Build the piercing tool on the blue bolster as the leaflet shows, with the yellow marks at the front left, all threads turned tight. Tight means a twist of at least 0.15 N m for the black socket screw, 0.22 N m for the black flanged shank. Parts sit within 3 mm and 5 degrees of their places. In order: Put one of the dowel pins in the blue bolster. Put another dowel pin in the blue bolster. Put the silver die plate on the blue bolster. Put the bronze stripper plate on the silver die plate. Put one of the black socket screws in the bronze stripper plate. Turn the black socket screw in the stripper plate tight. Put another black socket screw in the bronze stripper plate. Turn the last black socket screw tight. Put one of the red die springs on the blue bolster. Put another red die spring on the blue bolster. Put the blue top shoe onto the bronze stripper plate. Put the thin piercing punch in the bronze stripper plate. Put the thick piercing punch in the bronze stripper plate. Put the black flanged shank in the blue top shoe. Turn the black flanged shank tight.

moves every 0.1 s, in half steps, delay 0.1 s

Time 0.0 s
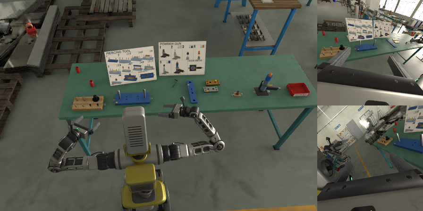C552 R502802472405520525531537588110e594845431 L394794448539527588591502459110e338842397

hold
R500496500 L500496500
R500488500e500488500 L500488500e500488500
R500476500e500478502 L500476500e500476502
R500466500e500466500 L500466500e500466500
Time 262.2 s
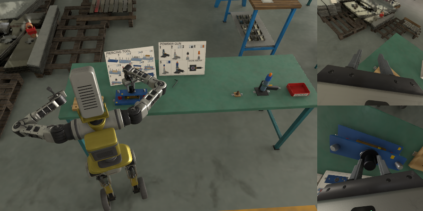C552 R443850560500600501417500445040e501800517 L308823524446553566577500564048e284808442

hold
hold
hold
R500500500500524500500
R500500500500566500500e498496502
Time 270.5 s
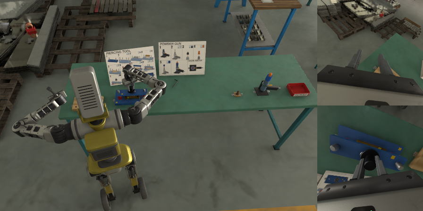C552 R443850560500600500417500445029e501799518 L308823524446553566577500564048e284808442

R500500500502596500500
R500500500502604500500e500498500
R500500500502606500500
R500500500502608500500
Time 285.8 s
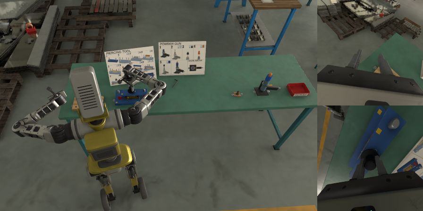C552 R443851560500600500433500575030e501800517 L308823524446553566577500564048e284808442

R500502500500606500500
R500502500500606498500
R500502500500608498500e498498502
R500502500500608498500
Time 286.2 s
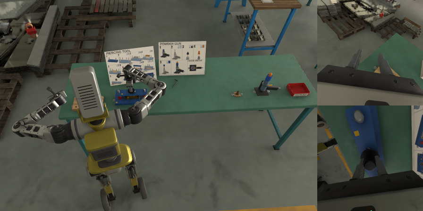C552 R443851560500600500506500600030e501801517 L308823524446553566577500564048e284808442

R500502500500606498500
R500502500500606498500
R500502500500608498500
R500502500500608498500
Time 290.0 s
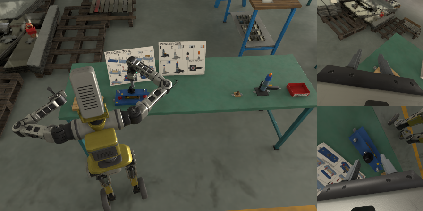C552 R453821549500600501470501405060e510789511 L308823524446553566577500564048e284808442

R486476456e509454485
R483488470e503440484
R484494478e500424478
R486494479e496422476
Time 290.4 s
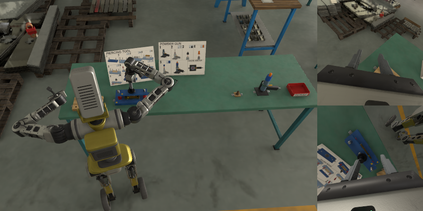C552 R451817541500600500470500405060e513779507 L308823524446553566577500564048e284808442

R488494479e494432475
R486496481e490440479
R486498483e488448481
R491498487e491466487
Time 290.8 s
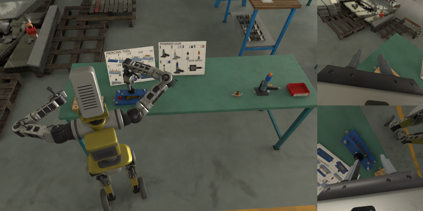C552 R448816536500600500470500405060e511764502 L308823524446553566577500564048e284808442

hold
hold
hold
hold
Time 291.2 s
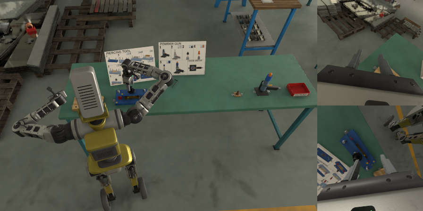C552 R447816535500600500470500405060e510759500 L308823524446553566577500564048e284808442

hold
hold
hold
hold
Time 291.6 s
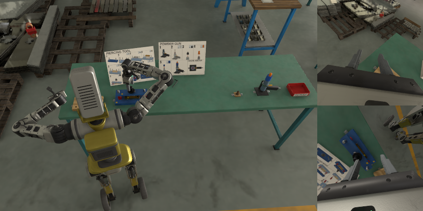C552 R447816535500600500470500405060e510759500 L308823524446553566577500564048e284808442

hold
hold
hold
hold
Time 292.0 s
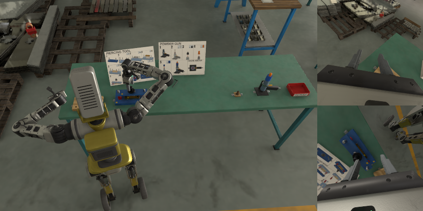C552 R447816535500600500470500405060e510759500 L308823524446553566577500564048e284808442

done
